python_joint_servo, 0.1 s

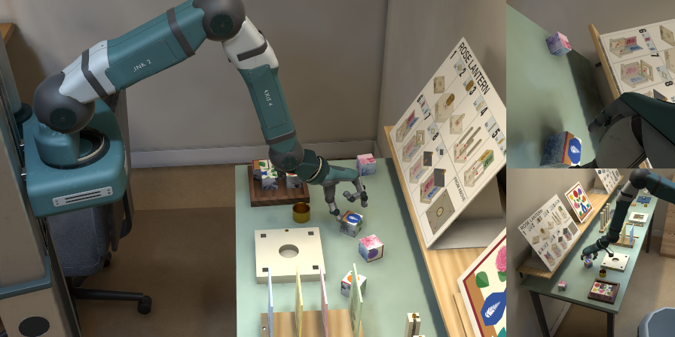R joints 7 58 108 -35 -27, 636 -72 65, 21 -30 -93, 96 25 14, 36, tips 15 11 124, 15 82 126, 7 43 74. Torso joints 752. Base. Camera 107 -1202 1129, 20 77 -60, 96 -29 -4
arm.servo_j([0.122, 1.012, 1.886, -0.605, -0.473])
arm.gripper.move(0.036)
arm.move_thumb(0.015, 0.011, 0.124)
arm.move_index(0.015, 0.082, 0.126)
arm.move_middle(0.007, 0.043, 0.074)
torso.move(0.752)
base.move(0.000, 0.000, 0.000)

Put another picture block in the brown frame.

arm.servo_j([0.145, 1.019, 1.892, -0.634, -0.144])
